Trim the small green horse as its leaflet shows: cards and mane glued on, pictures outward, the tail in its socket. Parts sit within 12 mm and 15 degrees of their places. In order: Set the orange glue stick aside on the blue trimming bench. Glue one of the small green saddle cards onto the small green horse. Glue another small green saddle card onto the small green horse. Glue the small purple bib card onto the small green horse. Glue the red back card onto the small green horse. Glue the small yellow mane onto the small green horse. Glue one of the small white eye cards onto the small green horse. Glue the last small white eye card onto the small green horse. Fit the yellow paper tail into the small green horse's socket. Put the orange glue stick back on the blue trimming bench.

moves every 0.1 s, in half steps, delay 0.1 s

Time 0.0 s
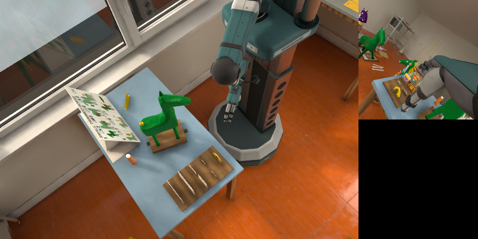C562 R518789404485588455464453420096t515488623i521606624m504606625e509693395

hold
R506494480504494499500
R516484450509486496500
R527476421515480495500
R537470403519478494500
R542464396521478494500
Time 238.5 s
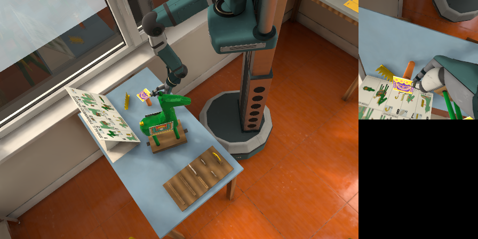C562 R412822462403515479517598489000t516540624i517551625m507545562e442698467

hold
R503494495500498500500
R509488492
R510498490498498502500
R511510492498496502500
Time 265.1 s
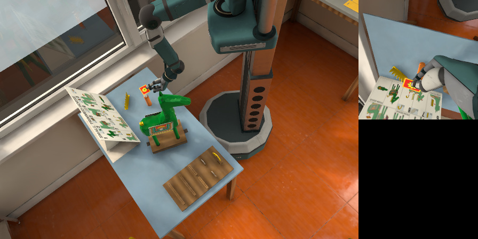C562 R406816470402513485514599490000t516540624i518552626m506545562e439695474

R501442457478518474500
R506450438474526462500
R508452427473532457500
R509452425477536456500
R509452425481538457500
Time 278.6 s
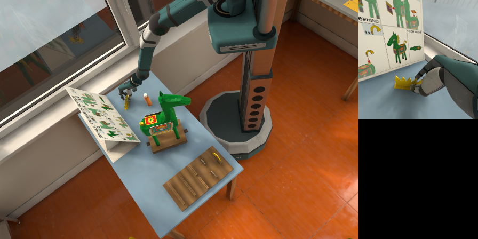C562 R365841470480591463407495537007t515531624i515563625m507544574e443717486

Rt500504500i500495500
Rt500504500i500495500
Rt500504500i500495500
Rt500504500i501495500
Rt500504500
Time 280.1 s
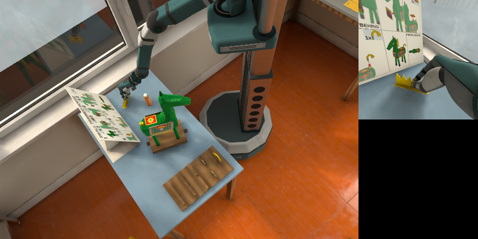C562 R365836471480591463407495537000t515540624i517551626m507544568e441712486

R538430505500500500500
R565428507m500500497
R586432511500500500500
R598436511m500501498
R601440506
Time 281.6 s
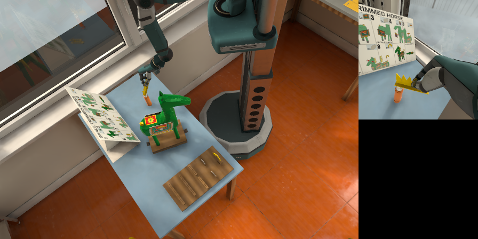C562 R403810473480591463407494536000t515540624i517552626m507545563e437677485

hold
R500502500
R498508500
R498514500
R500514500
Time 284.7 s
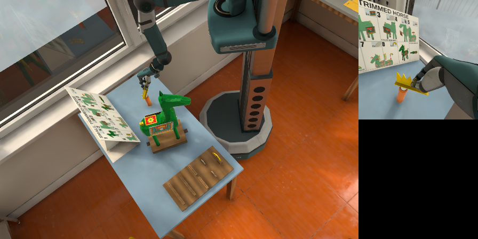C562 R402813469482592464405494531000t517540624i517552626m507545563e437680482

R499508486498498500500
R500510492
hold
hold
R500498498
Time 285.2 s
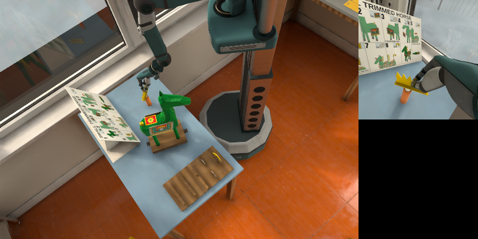C562 R401814467483591463405494530000t517540624i517552626m507545563e437681480

R498494490500498500500
R498490482498496500500
R500498478
R498508480498498500500
R500508488
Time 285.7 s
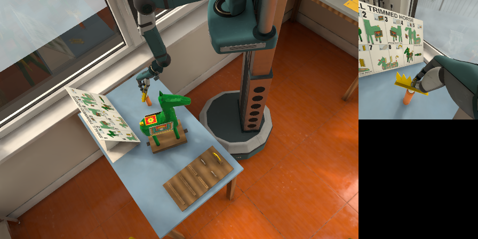C562 R401813463483591462404494529000t517540624i517552626m507545563e437680478

hold
R502500498500500500500
hold
R499494494
R498488488500498500500
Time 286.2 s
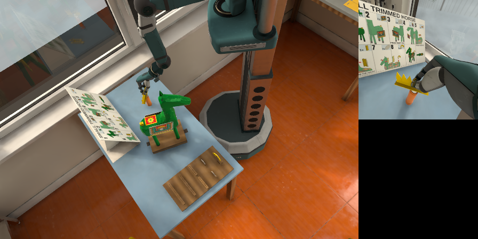C562 R401814462483591461404494528000t517540624i517552626m507545563e438681477

R499496484500496500500
R501508484
R500510490
hold
R500500500500500500500
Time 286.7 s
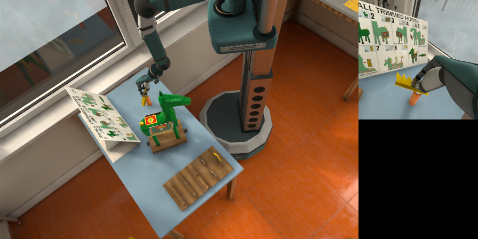C562 R401814458484591460404495526000t517540624i517552626m507545563e438681475

R502498500
R501492494500498500500
R499488486
R501498484500496500500
R501508485
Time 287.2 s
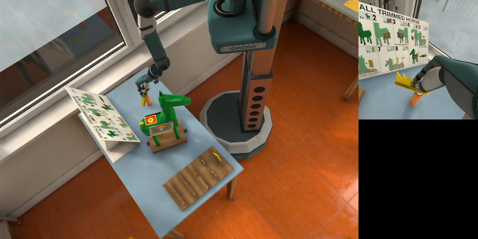C562 R401812457485590460403495525000t517540624i517552626m507545563e438680474

R500508492
R499504496
R500502498500500500500
R502500500
hold
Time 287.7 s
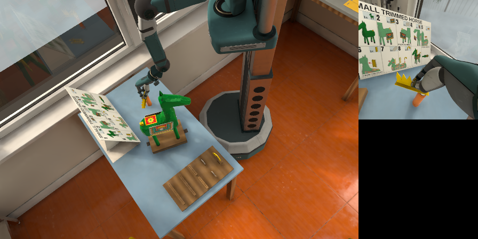C562 R401814455485590460403495523000t517540624i517552626m507545563e439681473

hold
R500482500
R500460500
R502442500497504496500t501510497
R509436502496508489500
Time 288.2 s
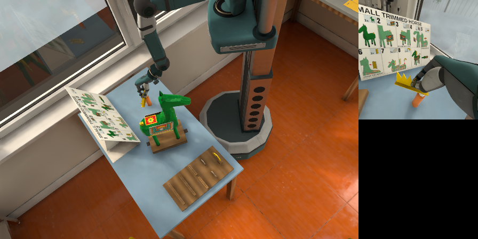C562 R401810455485590460403495523000t517540624i517552626m507545563e439677473

R521442504490516473500
R531450504486526460500
R538452505487532456500
R540452504488534453500
R542450504491536455500
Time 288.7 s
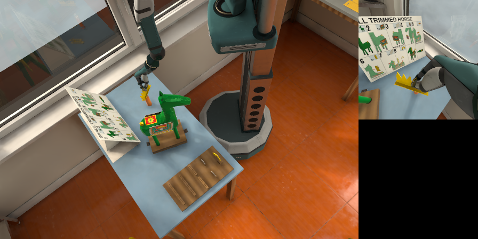C562 R408794455500588452411522540000t516540624i517552626m507545563e443655474

R542448506495538454500
R540450506497538456500
R538454505500534461500
R523472501501522477500
R506490501
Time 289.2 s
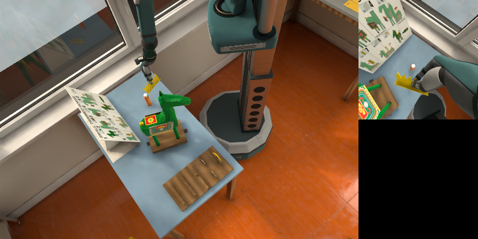C562 R418782456515582445442552562000t516540624i517552626m507545563e452638475

hold
hold
hold
B507500505
B518500514
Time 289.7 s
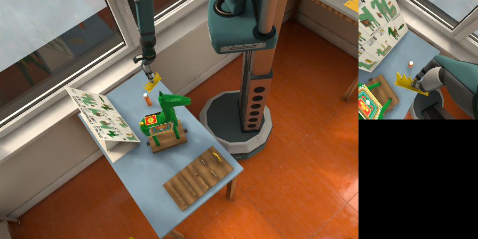C562 R420779457517581444449555566000t516540624i517552626m507545563e453636475

R496502499500500498500 B531501527
B542502538
R497502496 B551502544
B557503546
B561503550
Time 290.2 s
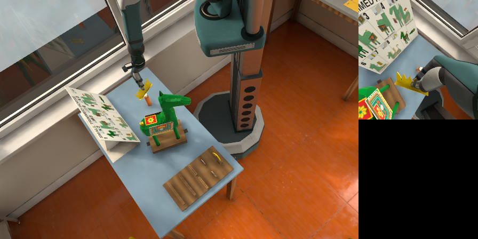C562 R407779444522581446443556561000t516540624i517552626m507545563e437636466

B563503551
B561503550
B557503547
B550503540
B541502531
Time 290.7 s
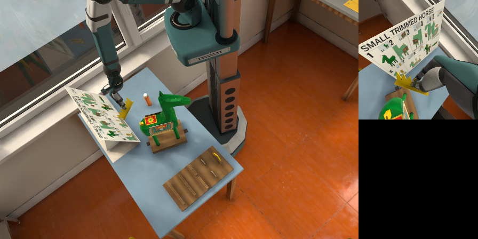C562 R385780417532581452433556549000t516540624i517552626m507545563e411636444

B530501521
B517501512
R503498504
hold
hold
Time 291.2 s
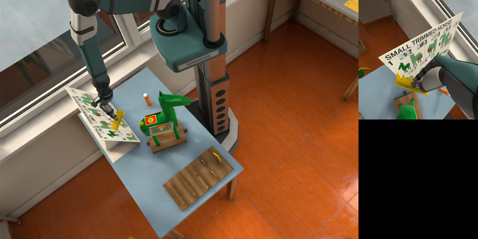C562 R377780405536581454429556544000t516540624i517552626m507545563e401637434

hold
hold
hold
hold
R524488497511502483500 B500500500
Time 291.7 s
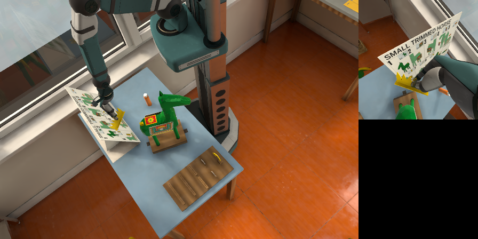C562 R378780405536581454429556544000t516540624i517552626m507545563e402637434

R547474492524506467500
R563464489534508458500
R571460490544508454500
R574458493548506456500
R571462496553504459500
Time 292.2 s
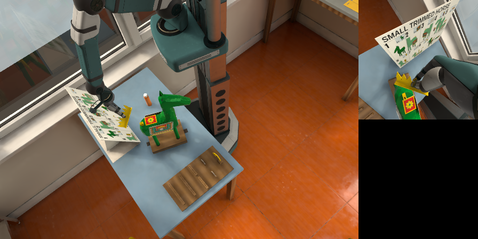C562 R392772404556577470450561562000t516540624i517552626m507545563e407634430

R569468498556504462500
R567474501558502464500
R561484500561502469500
R553496499562500473500
R546508497561500477500
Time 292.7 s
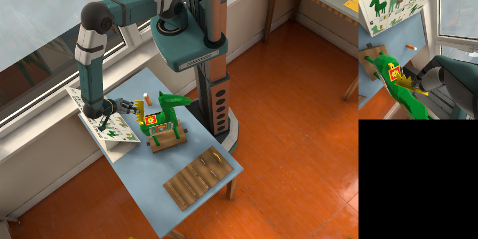C562 R411764404579561504470534589000t516540624i517552626m507545563e411645417

R540516496558498484500
R536518499549496490500
R535514503539494492500
R532508506527494494500
R528504507516494499500
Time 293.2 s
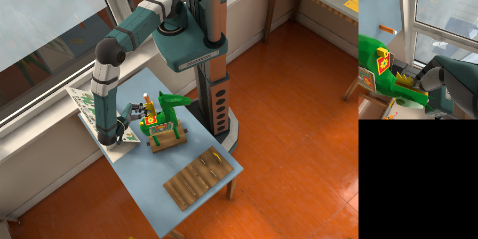C562 R423766404585542531469492595000t516540624i517552626m507545563e415670405

R517502503
R506500501502498500500
hold
hold
R505502503
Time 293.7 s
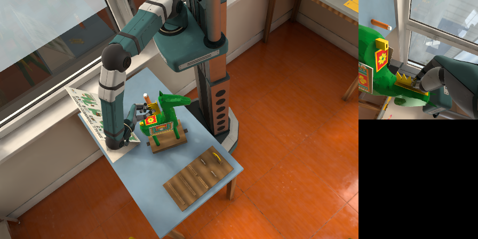C562 R427767405585538537466485593000t516540624i517552626m507545563e418673402

R511502506498498498500
R513500505498496498500
R513498505
R511500504500498500500
R509500502500498500500
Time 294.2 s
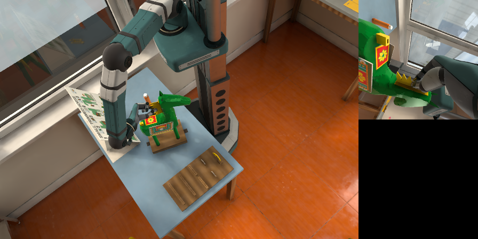C562 R429767406584538538464486592000t516540624i517552626m507545563e419671402

hold
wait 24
Rt502507497i501493497
Rt502505498i500495498m500500501
Rt501504499i500496499m500500502
Rt500503499m500499503
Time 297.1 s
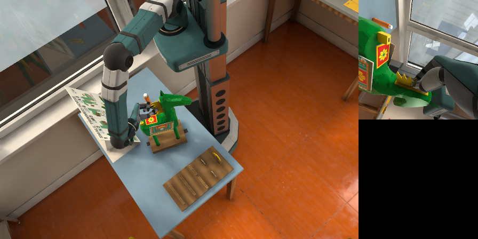C562 R430767407584538539463486592000t516540624i517552626m507545563e420671401

Ri500497499m500499504
Rt500502499m500499504
Ri500498499m500500503
Rm500500503
R500500500
Rt500504499m500500502
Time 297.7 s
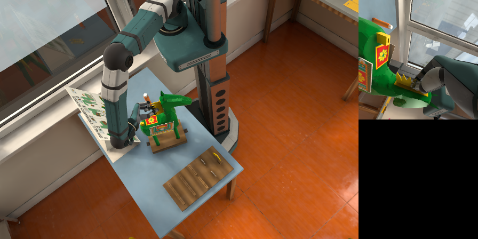C562 R430767407584538539463486592000t516537624i517550625m507544569e420671401

R498500500i500501500
R498500498m500500501
R498500498m500500501
R498500500t500503499
R498500500
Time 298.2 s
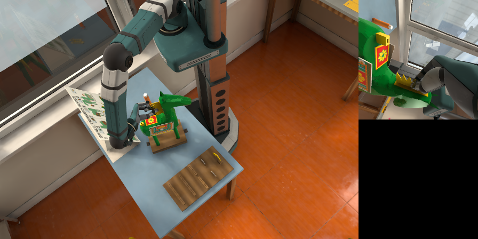C562 R430767406584538539463486592000t515537625i517550625m507544571e420671402

R498500500500500500500m500500501
hold
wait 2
R498500500500500500500
hold
R498500500
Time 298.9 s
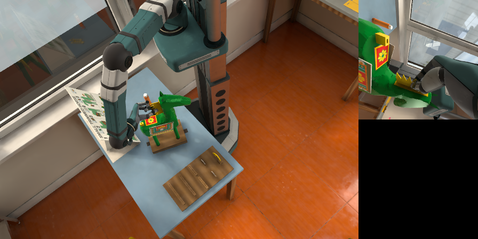C562 R429767406584538539464486592000t515537624i517550625m507544572e419672402

R498498502500502500500
hold
R498500500500500500500
hold
hold
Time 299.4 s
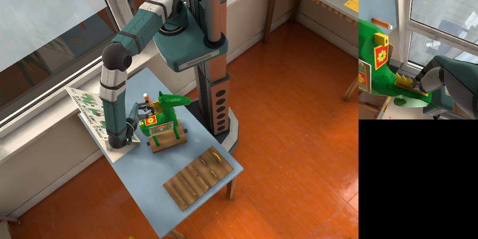C562 R429767407584538538464486592000t516537624i517550625m507544572e419671402

hold
Rt500502500
Rt500501500i500501500
Rt500498500i500502501
Rt500496499i499505501
Rt500490499i498514501
Ri497519501m500500501
Rt500497500i498514500m500500502
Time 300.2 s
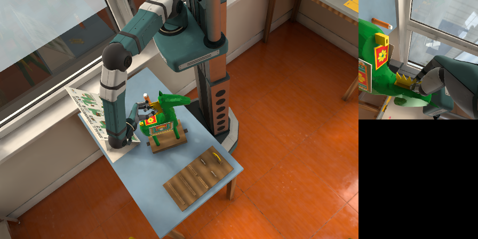C562 R429767406584538538464486592005t515530624i516556626m507544572e419672402

Rt500503500i500503499
hold
hold
R480500494500504500500i500498500
R461500488498510500500
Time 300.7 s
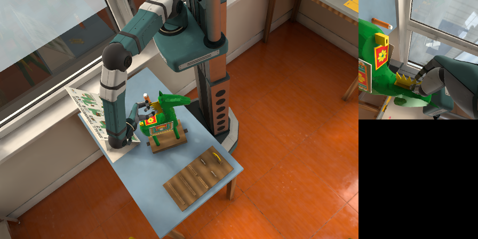C562 R429767406584538538465486593008t515531624i515563625m507544574e419672402

R440500484493514504500
R433500481485514507500
R461506469469502506500
R502514459456486503500
R542518455453472497500
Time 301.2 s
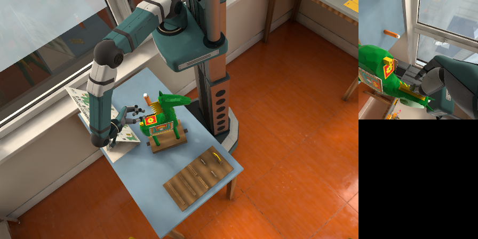C562 R416768400586545525473498596007t515531624i515562626m507544574e412671406

R567522458454462493500
R574522461457458490500
R574520462459456490500
R574518462459456490500
R572518463461456490500
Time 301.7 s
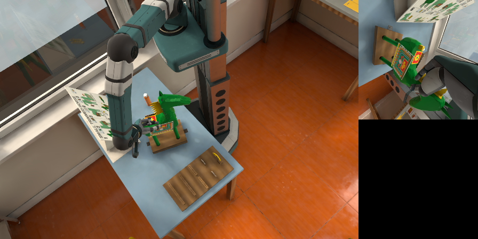C562 R432774389579551534444538573007t515531624i515562626m507544574e428661401

R572518463463454489500
R572518463463454489500
R574516462465452489500
R574516464467452488500
R576516464467452488500
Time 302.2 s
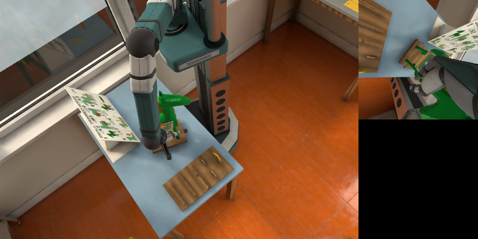C562 R452779379566558548427563525007t515531624i515562626m507544574e446654397

R576516462467452488500
R576514462467450488500
R578514464467450488500
R580514461467450490500
R580514461469452490500
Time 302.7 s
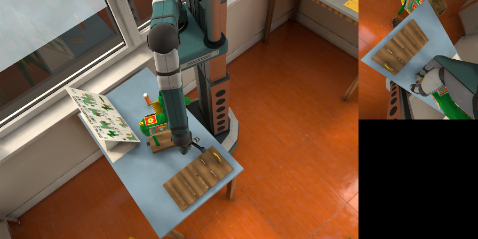C562 R476784368545569557438570464007t515531624i515562626m507544574e463652397

R582514461469450490500
R584514462468450492500
R585514464468452492500
R579510466472458493500
R547506478483476495500
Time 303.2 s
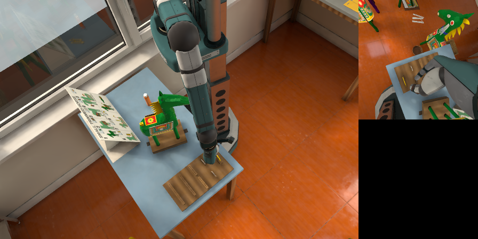C562 R497788358526581553467559426007t515531624i515562626m507544574e478654399

R515504493494492499500
hold
hold
hold
B497500495
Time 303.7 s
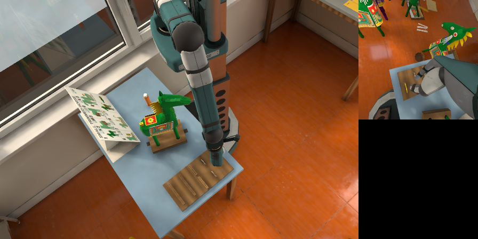C562 R503789355521584549477553419007t515531624i515562626m507544574e481655399

B491500486
B485500475
R500498502 B479501466
B473501457
R498500500 B467501450
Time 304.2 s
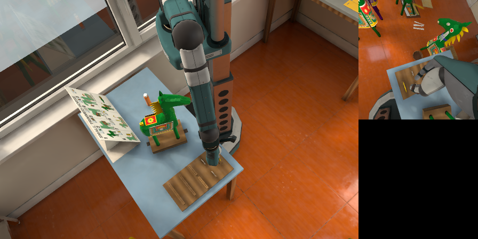C562 R498789355526584547469553421007t515531624i515562626m507544574e481655401

B463502442
B459502435
R498500500 B456503431
B453503425
B451504423
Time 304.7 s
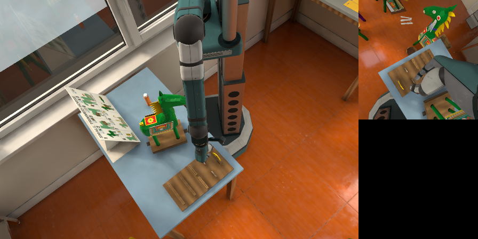C562 R488789359536584540451553431007t515531624i515562626m507544574e483655407

B450504421
B450504422
B450504423
B452504425
B454503428
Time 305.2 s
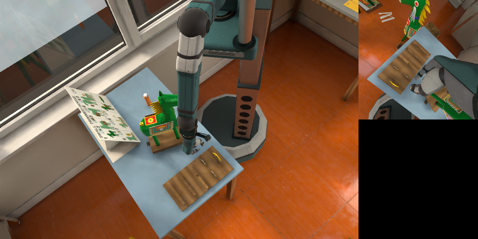C562 R477789366546584527433553448007t515531624i515562626m507544574e486655413

B457503434
B460503438
B464502444
B469502453
B475501461
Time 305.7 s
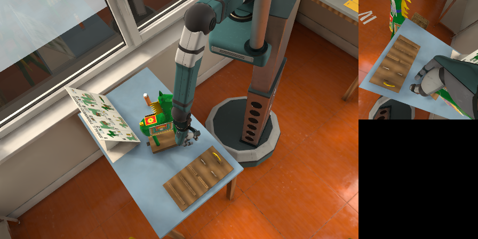C562 R471789373551584516423553465007t515531624i515562626m507544574e491655418

R500500500 B481501471
B487501479
B493501488
R500500500
hold
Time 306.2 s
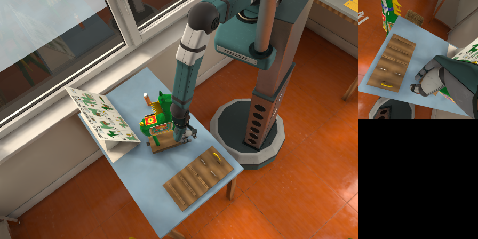C562 R470789376552584511420553472007t515531624i515562626m507544574e493655419

hold
R509546494482490514500 B500500500
R518594488465480530500
R523612485461478537500
R523610485459478537500
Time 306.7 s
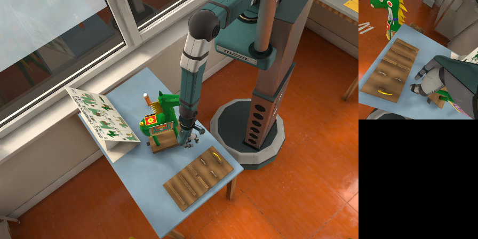C562 R471803373539592502417536457007t515531624i515562626m507544574e494661416

R522606489462480536500
R521596492466484531500
R516582497478490521500
R508566500488496511500
R502540502
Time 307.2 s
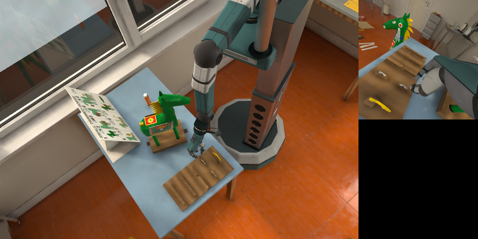C562 R475828370516597481420501440007t515531624i515562626m507544574e495689411

hold
hold
hold
R508514490500500498500
R516526478499498496500
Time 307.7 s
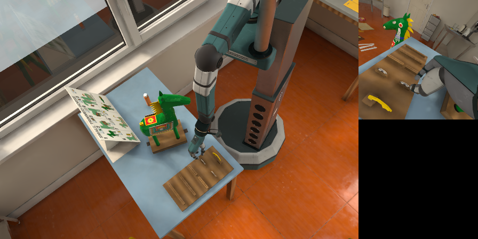C562 R476832370515597479420500440007t515531624i515562626m507544574e496695412

R514528481
R510528490
R505524495
R502518498500500500500
R500510500
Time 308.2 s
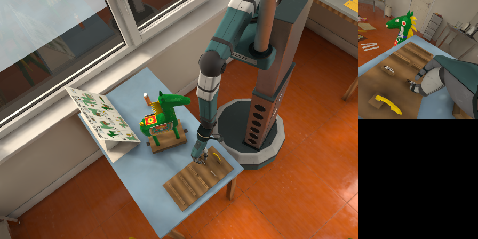C562 R478839366517596479420501439007t515531624i515562626m507544574e499702411

hold
hold
Rt500503500i501494500
hold
Rt500503501i501494500
Rt500503501i501494500
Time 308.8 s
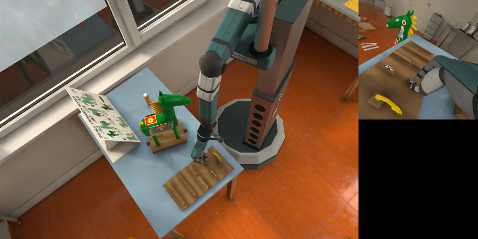C562 R478840366517596479420501439002t516533624i516557626m507544574e499704412

Rt499504500i500494500
Rt499506499
Rt500506499
Rt500505500
Rt501501500i501496499
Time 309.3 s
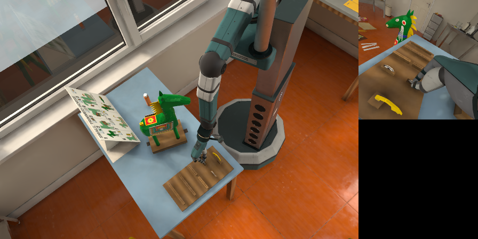C562 R478840366517596479420501439000t515538624i516552626m507544574e499704412

Rt501505498i502492497m500500499
Rt501509496i502488496m500500497
R502498500
R502486500t501509497i502488496m500500497
R500470500m500500497
R500454502m500500497
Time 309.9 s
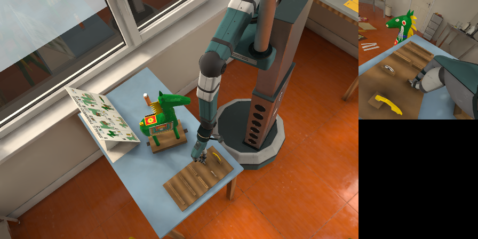C562 R478840366517596479420501439000t515539624i517551625m507544571e499703411

R502450502m500500497
R502466500
Ri500490496m500500497
hold
Rm500500497
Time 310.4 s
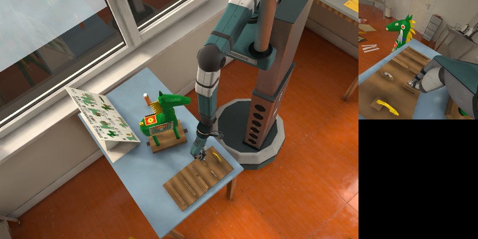C562 R479830366517596479420501439000t515539624i518550625m507544567e498693410

R498498502502498500500
R498494521505492505500
R495490544509486513500m500501498
R493490565514478518500
R491490577519474523500
